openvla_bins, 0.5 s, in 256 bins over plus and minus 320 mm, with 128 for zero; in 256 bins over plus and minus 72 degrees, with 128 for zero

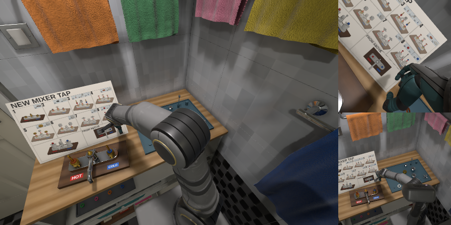R -249 80 674, 0 72 69, -47 -61 63, 21, tips 13 16 91, 14 63 92, 5 36 62. Base. Camera 624, 0 -72 -69

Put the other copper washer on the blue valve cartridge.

161 116 160 128 155 154 68 128 128 128 128 128 128 128 128 128 128 128 128
